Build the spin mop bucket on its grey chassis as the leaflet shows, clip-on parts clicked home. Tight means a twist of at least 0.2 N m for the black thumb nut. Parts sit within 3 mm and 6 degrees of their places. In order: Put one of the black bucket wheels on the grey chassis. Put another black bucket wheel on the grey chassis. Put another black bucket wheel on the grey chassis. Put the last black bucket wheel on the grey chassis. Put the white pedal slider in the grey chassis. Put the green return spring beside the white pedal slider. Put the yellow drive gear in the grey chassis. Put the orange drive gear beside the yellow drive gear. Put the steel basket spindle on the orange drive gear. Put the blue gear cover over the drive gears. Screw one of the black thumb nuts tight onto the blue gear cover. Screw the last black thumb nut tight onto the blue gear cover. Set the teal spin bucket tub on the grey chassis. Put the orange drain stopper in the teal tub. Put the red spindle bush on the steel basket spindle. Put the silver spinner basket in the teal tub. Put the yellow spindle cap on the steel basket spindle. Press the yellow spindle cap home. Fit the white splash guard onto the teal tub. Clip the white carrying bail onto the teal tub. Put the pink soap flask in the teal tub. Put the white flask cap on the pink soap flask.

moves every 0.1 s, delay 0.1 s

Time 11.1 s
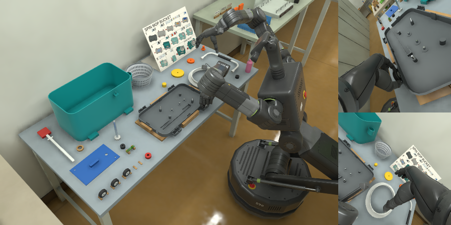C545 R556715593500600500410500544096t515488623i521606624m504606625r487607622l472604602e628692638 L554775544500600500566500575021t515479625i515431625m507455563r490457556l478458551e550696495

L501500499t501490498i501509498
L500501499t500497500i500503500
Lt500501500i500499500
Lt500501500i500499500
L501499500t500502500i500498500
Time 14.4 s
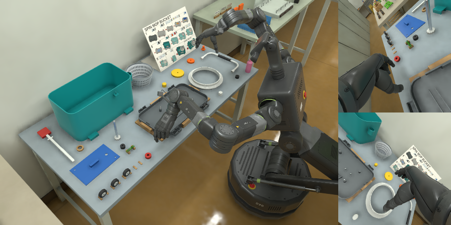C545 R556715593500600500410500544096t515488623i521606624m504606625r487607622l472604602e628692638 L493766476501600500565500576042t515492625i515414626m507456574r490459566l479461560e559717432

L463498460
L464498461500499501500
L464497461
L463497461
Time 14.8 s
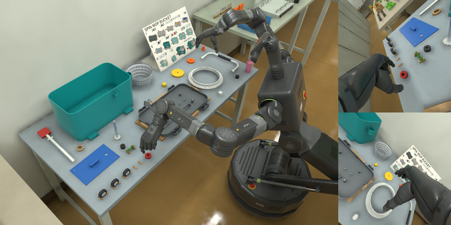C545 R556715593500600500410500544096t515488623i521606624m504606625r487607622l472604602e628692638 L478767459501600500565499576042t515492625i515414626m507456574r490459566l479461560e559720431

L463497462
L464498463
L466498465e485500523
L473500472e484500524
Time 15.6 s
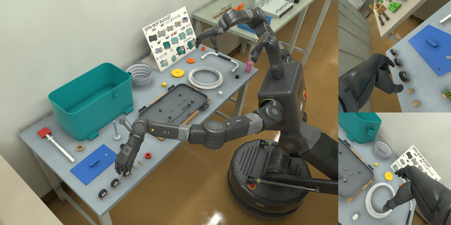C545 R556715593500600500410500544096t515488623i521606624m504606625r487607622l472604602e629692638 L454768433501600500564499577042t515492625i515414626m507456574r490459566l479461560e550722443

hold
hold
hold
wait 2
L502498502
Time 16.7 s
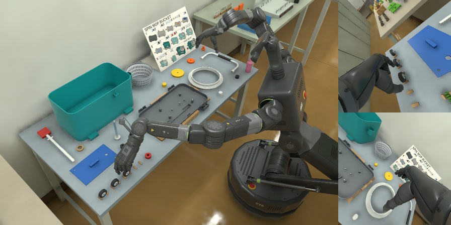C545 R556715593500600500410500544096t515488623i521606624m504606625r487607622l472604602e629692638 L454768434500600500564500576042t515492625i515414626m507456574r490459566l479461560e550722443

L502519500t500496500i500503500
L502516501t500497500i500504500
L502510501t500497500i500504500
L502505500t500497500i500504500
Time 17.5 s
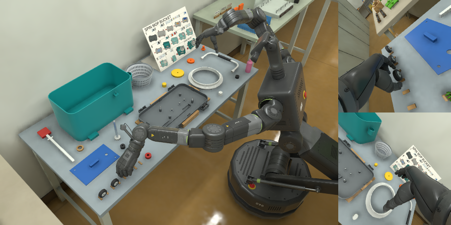C545 R556715593500600500410500544096t515488623i521606624m504606625r487607622l472604602e629692638 L454777434500600500565500576028t515484625i515425626m507456574r490459566l479461560e550726441

L501497501t500496500i500507500
Lt500495500i500507500
Lt500495500i500501500
Lt500497499i501506498
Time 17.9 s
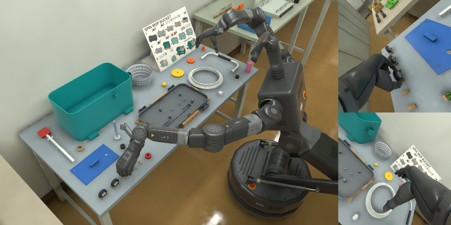C545 R556715593500600500410500544096t515488623i521606624m504606625r487607622l472604602e629692638 L454777434500600500565500576022t515480625i515429626m507456574r490459566l479461560e550726441

Lt500493498i501511497m500500498r500500499l500499498
Lt501489497i502515496m500500497r500500497l501500497
Lt501487498m500500497l501500497
Li502513497m500500497r500500497l501500497
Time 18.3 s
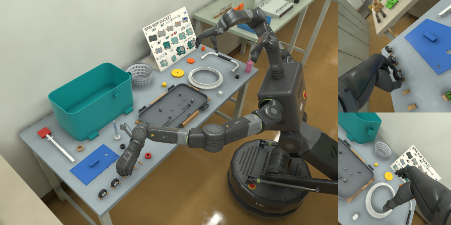C545 R556715593500600500410500544096t515488623i521606624m504606625r487607622l472604602e629692638 L454777434500600500565500576021t515480624i515431625m507456572r490459564l479461558e550726441

Lm500500497r500500497
L502492501m500500497l500500498
L504480502m500500497r500500497l500500498
L512472511
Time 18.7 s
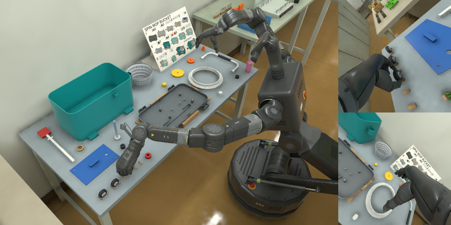C545 R555715593500600500410500544096t515488623i521606624m504606625r487607622l472604602e629692638 L454776434500600500565500576021t515480625i515431625m507456568r490460560l479461555e550726441

L525472525m500500497r500499497l500499498
Re498501499 L536480537e516489481
L541489541m500500497l500499498e514494482
L542497543m500499498r500499499e511497487
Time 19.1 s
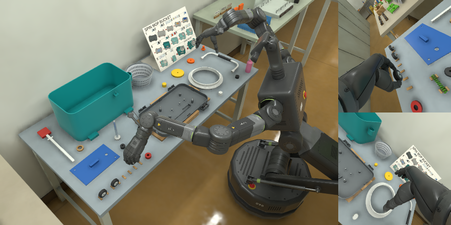C545 R556715593500600500410500544096t515488623i521606624m504606625r487607622l472604602e629692638 L464766444499600500565501576021t515480625i515431625m507456565r490459557l479460553e555721435

L542499543e507500491
L543499543e505498495
L543499544r499499499l500499499e502496499
L542499544
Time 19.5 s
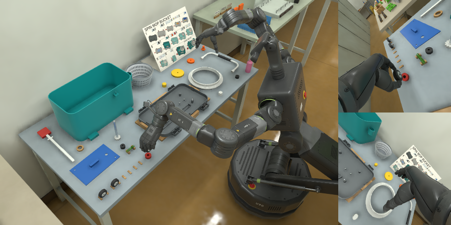C545 R556715593500600500410500544096t515488623i521606624m504606625r487607622l472604602e629692638 L481766462499600500565501576022t515480625i515431625m507455563r490458557l478459551e559721430

L542499544
L542500543500501499500
L542500544e492491514
L541500542e491488517
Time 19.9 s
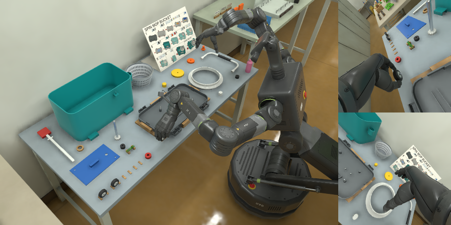C545 R556715593500600500410500544096t515488623i521606624m504606625r487607622l472604602e629692638 L497766479499600500566501575022t515480625i515431625m507455563r490457556l478458551e559719432

L539499540
L533500533
L525504525
L515505515
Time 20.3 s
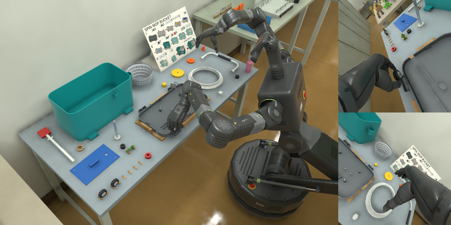C545 R556715593500600500410500544096t515488623i521606624m504606625r487607622l472604602e629692637 L511767494499600500566501575022t515480625i515431625m507455563r490457556l478458551e555715438

hold
hold
hold
hold
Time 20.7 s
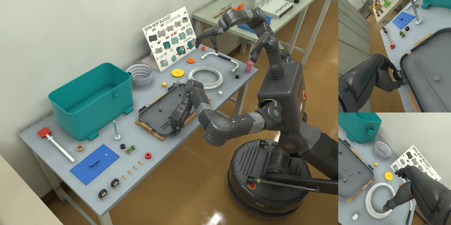C545 R556715593500600500410500544096t515488623i521606624m504606625r487607622l472604602e628692637 L513768497500600500566500575022t515480625i515431625m507455563r490457556l478458551e554715440

hold
L501506501
L501512501
L501514500
L501510500
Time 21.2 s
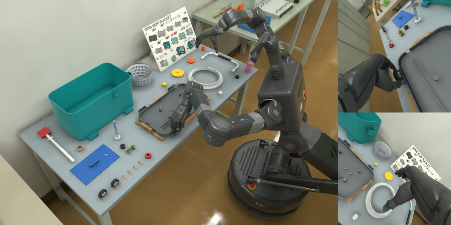C545 R556715593500600500410500544096t515488623i521606624m504606625r487607622l472604602e628692637 L513771497500600500566500575022t515480625i515431625m507455563r490457556l478458551e553716441

L501507500
L501506501
hold
hold
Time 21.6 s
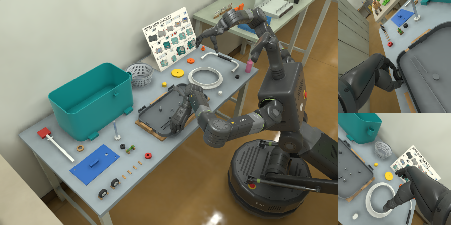C545 R556715593500600500410500544096t515488623i521606624m504606625r487607622l472604602e628692637 L513774497500600500566500575021t515479625i515431625m507455563r490457556l478458551e553717441

hold
hold
hold
L502499500t501494499i501506499
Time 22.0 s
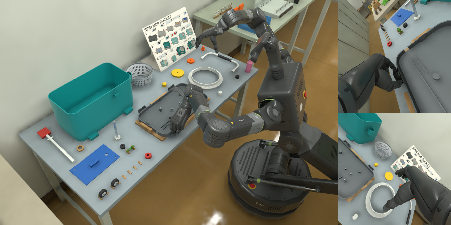C545 R556715593500600500410500544096t515488623i521606624m504606625r487607622l472604602e628692637 L513775497500600500566500575021t515479625i515431625m507455563r490457556l478458551e553718441

L502500500t499500500i500501500e500497502
L501500500t500501500i500499500
Lt500502500i500499500
Lt500502500i500498500
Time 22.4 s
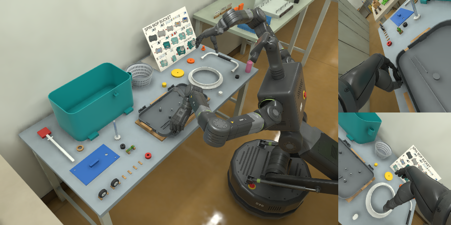C545 R556715593500600500410500544096t515488623i521606624m504606625r487607622l472604602e628692638 L513775497500600500566500575024t515481625i515429626m507455563r490457556l478458551e553717441

Lt500503500i500498500
Li500495500m500501504r500500503l500501503
Lm500500506r500501504
Lm500500506r500502507l501502506
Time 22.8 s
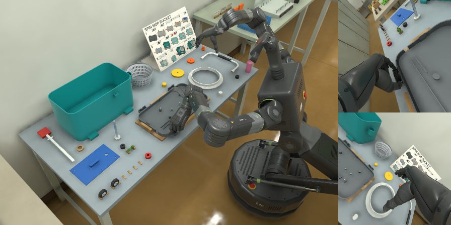C545 R556715593500600500410500544096t515488623i521606624m504606625r487607622l472604602e628692637 L513775497500600500566500575028t515484625i515425626m507456565r490458558l478459552e553717441

Lt500499500m500500506l501501504
L501499500i500499500m500501505r500499503l500500503
Lr500500502l500500502
Lr500500502
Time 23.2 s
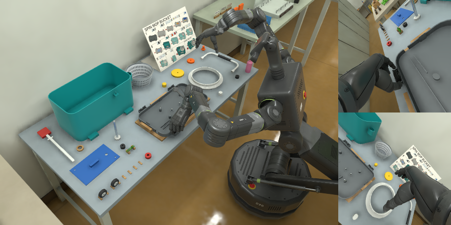C545 R556715593500600500410500544096t515488623i521606624m504606625r487607622l472604602e628692637 L513775497500600500566500575028t515483625i515423626m507456573r490459563l478460557e553717441

Ll501501502
Lm499500501l501500501
Lr500501501l501500501
hold
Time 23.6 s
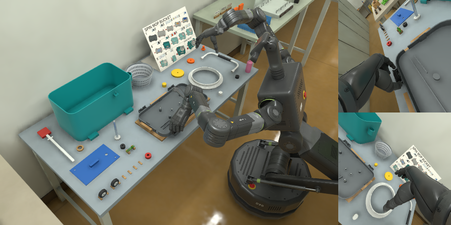C545 R556715593500600500410500544096t515488623i521606624m504606625r487607622l472604602e628692637 L513775497500600500566500575028t515483625i515423626m506456574r490459565l479461559e553717441

hold
hold
hold
hold
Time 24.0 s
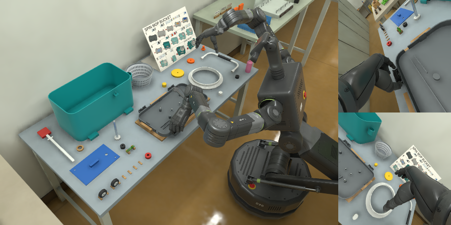C545 R556715593500600500410500544096t515488623i521606624m504606625r487607622l472604602e628692637 L513775497500600500566500575028t515483625i515423626m506456574r490460566l479461559e553717441

hold
hold
L501487499t500502500i500498500
L501476496500499500500t500508500i500493500
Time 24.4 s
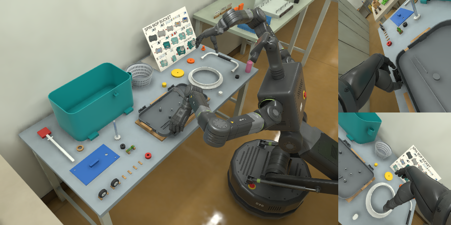C545 R556715593500600500410500544096t515488623i521606624m504606625r487607622l472604602e628692637 L513775496500600500566500575028t515483625i515423626m506456574r490460566l479461559e553717441

L501474480500498500500t500509500i500492500
L502483462500498500500
L502497450500497500500
L502507448500497500500e527521462
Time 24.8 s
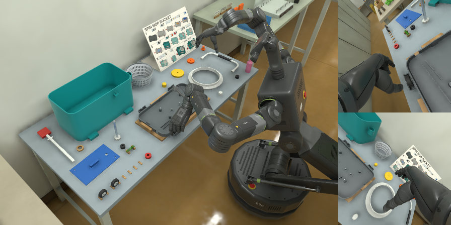C545 R556715593500600500410500544096t515488623i521606624m504606625r487607622l472604602e628692637 L513767486500600500564500577041t515491625i515415626m506456574r490460566l479461559e557717434

L502514448499496500500e527524466
R501499501 L501515449499496501500e527530468
L502516448499496500500
L502516448500496500500
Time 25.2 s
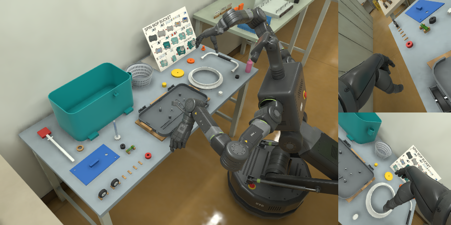C545 R556715593500600500410500544096t515488623i521606624m504606625r487607622l472604602e629692638 L514773465500600500560500580041t515492625i515415626m506456574r490460566l479461559e569728419

L502516448500496500500
L502516448500496501500
L501515449499496501500
L502515448499496500500
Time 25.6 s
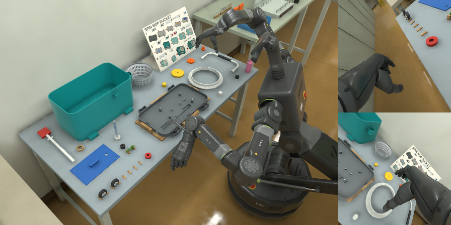C545 R555715593500600500410500544096t515488623i521606624m504606625r487607622l472604602e629692638 L514780444500600501556500583041t515492625i515415626m506456574r490460566l479461559e583740410

L502515448499496500500
L502515448500496501500
L501515448500496501500
L501516448500496500500
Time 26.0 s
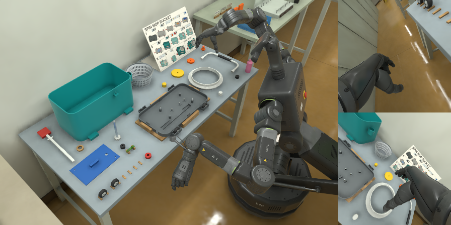C545 R555715593500600500410500544096t515488623i521606624m504606625r487607622l472604602e629692638 L515787422500600500551500586041t515492625i515415626m506456574r490460566l479461559e595748405

L501515449499496500500
L502515449499496500500
L502514452499497501500e514507498
L502513456500497501500e510506499
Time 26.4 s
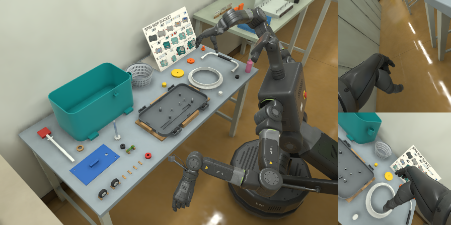C545 R555715593500600500410500544096t515488623i521606624m504606625r487607622l472604602e629692638 L515794401501600500546500589041t515492625i515415626m506456574r490460566l479461559e603750403

L502511463e506506500
L501507472500498501500
L501503484
L501500495
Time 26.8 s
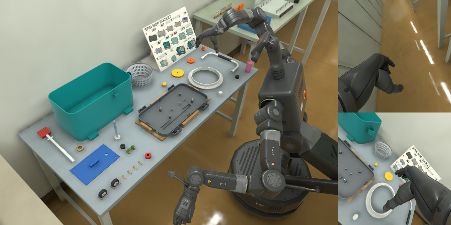C545 R556715593500600500410500544096t515488623i521606624m504606625r487607622l472604602e629692638 L516798387500600501544499590041t515492625i515415626m506456574r490460566l479461559e607753403

L501498501499500500500
hold
hold
hold
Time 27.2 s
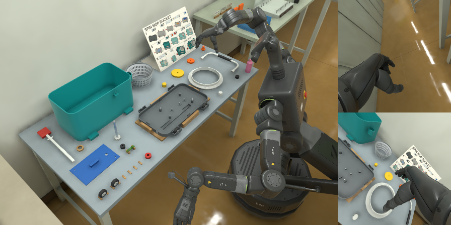C545 R555715593500600500410500544096t515488623i521606624m504606625r487607622l472604602e629692638 L516799387500600500543500590041t515492625i515415626m506456574r490460566l479461559e607753403

R502495500e497501499 L501495500e499490499
R504488499500500501500e497497498 L501488500500500501500e500472496
R505479499e499489497 L501480500e500455494
R505472499501500501500e502480495 L501473501501500501500e498447494
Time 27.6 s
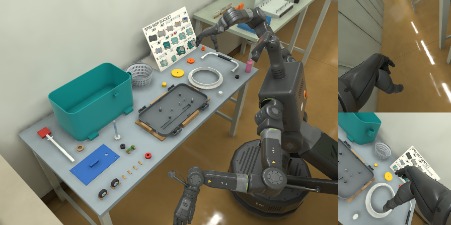C545 R556712592500600500410500544096t515488623i521606624m504606625r487607622l472604602e628692638 L516796386499600500543500590041t515492625i515415626m506456574r490460566l479461559e607748402

R503469499e504475493 L501470500501500501500e497446495
R501469500e504474492 L501468500e496449497
R500473501e505475493 L500471501e496455498
R501475501500500501500e505476494 L500473501e496461498
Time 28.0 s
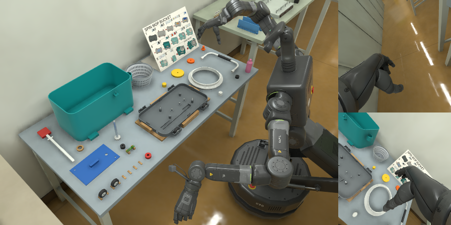C545 R557699592499600501410499544096t515488623i521606624m504606625r487607622l472604602e630682635 L516784386498600501544500590041t515492625i515415626m506456574r490460566l479461559e607727400

R501478501e505477494 L501476500e496464499
R501477501e505477494 L501476500e497467499
R501480501e504478494 L502478500e497469499
R500477501e504477493 L501476501e496469500
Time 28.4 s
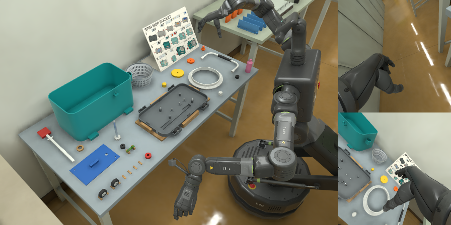C545 R557690592498600501410498544096t515488623i521606624m504606625r487607622l472604602e633673633 L516775386499600501544500590041t515492625i515415626m506456574r490460566l479461559e606712400

R500479501499500500500e503478493 L501478500e496471500
R500480501e503479494 L501479501e496473500
R500481501500500499500e503479494 L500478501499500500500e496472501
R500484502e503480494 L501481500499500499500e495472501
